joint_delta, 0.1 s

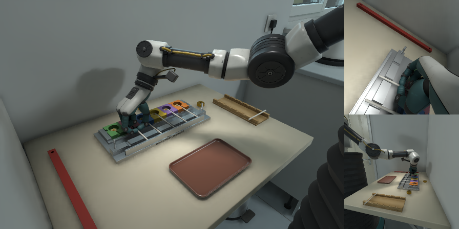R joints 38 19 53 51 -79 -57, 556 -299 22, -11 12 -99, 70 71 0, 0, tips 18 37 106, 20 51 108, 7 45 65, -10 41 58, -21 41 52. Torso joints 426. Base. Camera 401 224 425, 8 -84 -53, -99 -11 2

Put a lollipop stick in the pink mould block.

R502499495499502498500t501500500i500499500m500500500r500500500l500500500 B500500500
